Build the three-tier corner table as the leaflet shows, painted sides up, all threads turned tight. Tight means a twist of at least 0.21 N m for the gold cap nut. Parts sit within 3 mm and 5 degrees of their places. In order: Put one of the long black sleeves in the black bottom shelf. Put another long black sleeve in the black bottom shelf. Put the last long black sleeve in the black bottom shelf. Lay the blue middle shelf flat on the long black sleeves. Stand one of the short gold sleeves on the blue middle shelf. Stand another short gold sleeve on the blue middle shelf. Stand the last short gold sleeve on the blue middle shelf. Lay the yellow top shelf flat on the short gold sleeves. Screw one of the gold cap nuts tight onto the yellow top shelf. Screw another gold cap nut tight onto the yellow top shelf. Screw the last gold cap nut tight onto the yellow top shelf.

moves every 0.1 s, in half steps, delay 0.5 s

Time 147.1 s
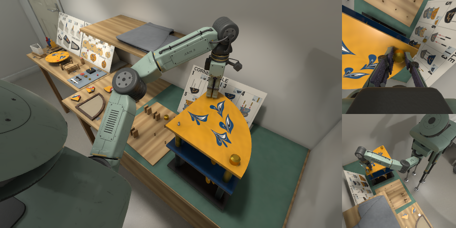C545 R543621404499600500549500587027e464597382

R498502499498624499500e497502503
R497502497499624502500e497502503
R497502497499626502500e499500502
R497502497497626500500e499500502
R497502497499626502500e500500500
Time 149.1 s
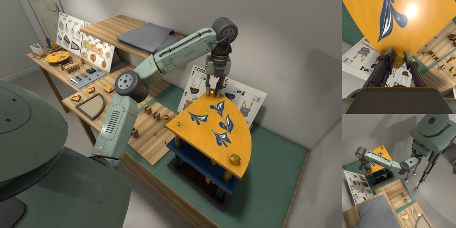C545 R543621404500600500403500526027e465600383

R500496497500448500500
R500494500500406500500e497484492
R502498501500384500500
R500498500500380500500e493478489
R500500500500380500500
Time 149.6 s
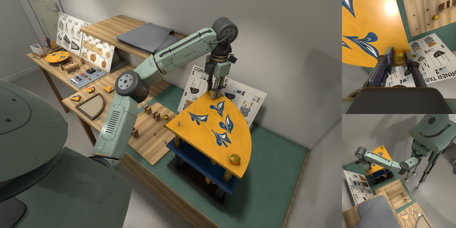C545 R543621404500600500455500589036e465600383

R500498500500378500500e495480488
R500500500500380500500
R500500500500382500500
R500500500500382500500
R500500500502382501500e500498500
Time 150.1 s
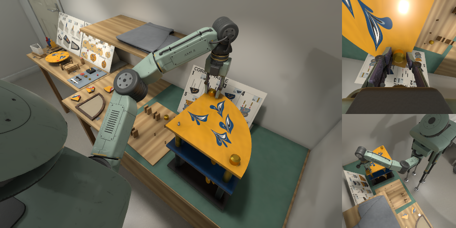C545 R543621404500600500403500523037e464596381

R500500500500380500500e502506504
R500500500500380500500
R499500502500380500500e500504503
R500500500500382500500
R500502500500382500500
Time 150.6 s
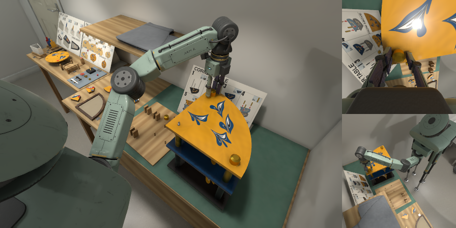C545 R543621404500600500433500426037e463594379

R500500500500380500500e500500500
R500498500500378500500
R500500500500380500500e502502501
R500500500500382500500
R500500500500380500500
